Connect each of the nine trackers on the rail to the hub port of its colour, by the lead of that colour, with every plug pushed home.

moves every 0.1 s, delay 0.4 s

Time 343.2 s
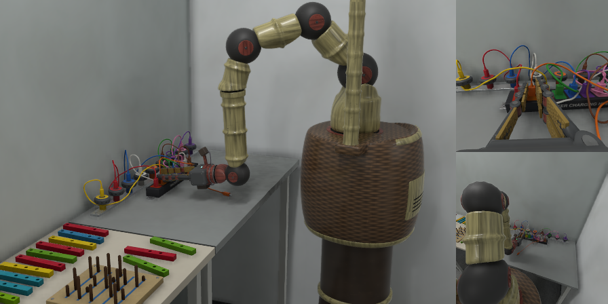C517 R448673755409516539539499592020e517558729

R531487487498500495500
R538482484496500491500
R537477485493500484500
R532475488490501478504
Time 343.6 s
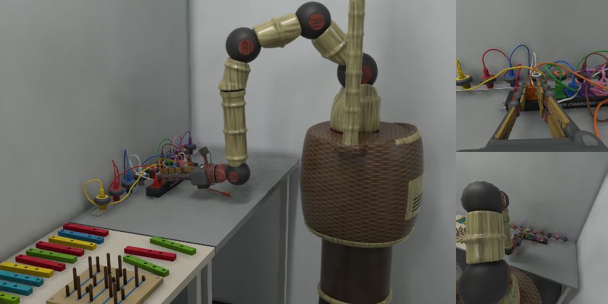C517 R449673754409517539539499592022e517557729

R526471491488503475500
R523470495488505474500
R522470498488506474500
R523472499487507475500
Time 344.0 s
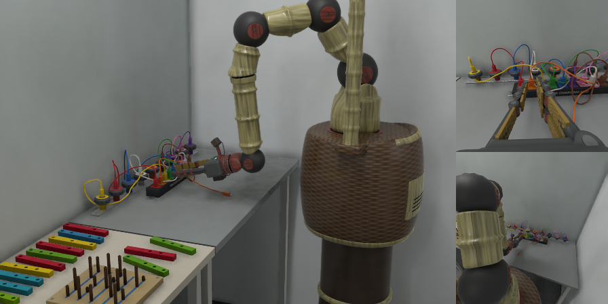C517 R462668749411527538539498592022e524541724

R524478500487507477500
R524486500488506479500
R520493500490504483500
R516497500491503487500
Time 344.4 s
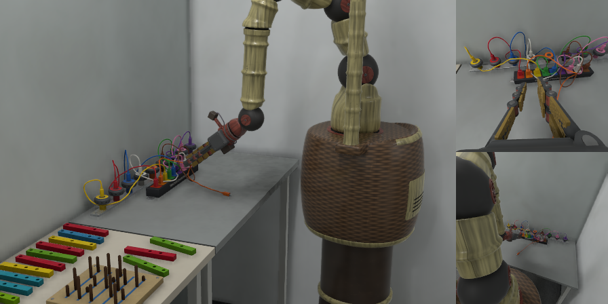C517 R472657746429561534543499590026e541507727

R513499501493503490500
R512500501494503491500
R511502502495503492500
R510503502495502493500
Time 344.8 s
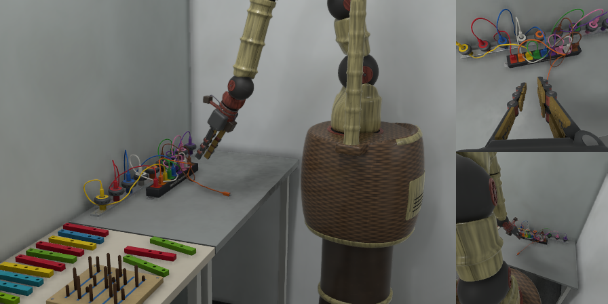C517 R483649746457587526551499586026e550491733

R510504501495502493500
R510505501495502493500
R509506502495502493500
R508506501495502493500
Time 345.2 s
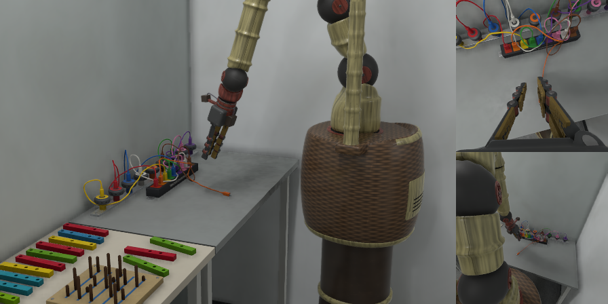C517 R488650746471594520555500584026e548487736

R508506501495503493500
R508508501495503493500
R508512501493503492500
R509515501492503490500
